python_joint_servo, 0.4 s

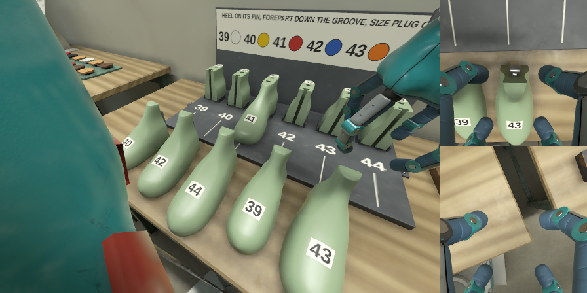R joints 81 88 -86 136 -107 67 29, 383 -325 225, 31 -1 -95, -72 -66 -23, 65, tips 0 -40 123, 39 0 123, 0 39 123, -39 0 123. L joints 71 29 -68 110 -112 99 64, 389 61 176, 15 5 -99, 88 -46 11, 63, tips 0 38 123, 38 0 123, 0 -38 123, -38 0 123. Torso joints 513. Base. Head 51 43. Camera 128 64 312, 46 57 -68, 78 -63 0
right.servo_j([1.405, 1.544, -1.500, 2.380, -1.866, 1.164, 0.512])
right.gripper.move(0.065)
right.move_thumb(0.000, -0.040, 0.123)
right.move_index(0.039, 0.000, 0.123)
right.move_middle(0.000, 0.039, 0.123)
right.move_ring(-0.039, 0.000, 0.123)
left.servo_j([1.240, 0.498, -1.184, 1.919, -1.961, 1.725, 1.119])
left.gripper.move(0.063)
left.move_thumb(0.000, 0.038, 0.123)
left.move_index(0.038, 0.000, 0.123)
left.move_middle(0.000, -0.038, 0.123)
left.move_ring(-0.038, 0.000, 0.123)
torso.move(0.513)
base.move(0.000, 0.000, 0.000)
head.move(0.890, 0.749)

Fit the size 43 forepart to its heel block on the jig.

right.gripper.move(0.066)
right.move_thumb(0.000, -0.039, 0.123)
right.move_index(0.040, 0.000, 0.123)
right.move_middle(0.000, 0.040, 0.123)
right.move_ring(-0.040, 0.000, 0.123)
left.servo_j([1.177, 0.453, -1.253, 1.933, -2.034, 1.689, 1.175])
left.move_middle(0.000, -0.038, 0.124)
